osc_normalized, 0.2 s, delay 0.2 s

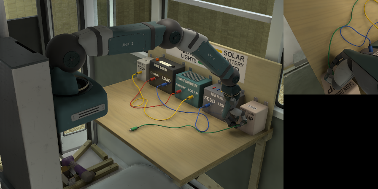R 734 -186 42, 42 -61 -68, -10 71 -70, 0, tips 20 38 105, 19 53 107, 7 45 62. Base. Camera -416 -890 806, 58 68 -44, 76 -65 1

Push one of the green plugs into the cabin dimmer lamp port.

[-0.050, -0.002, -0.005, 0.000, 0.000, 0.000, 1.00, 0.000, 0.000, 0.000, 0.000, 0.000, 0.000, 0.000, 0.000, 0.000, 0.001, 0.000, 0.002]
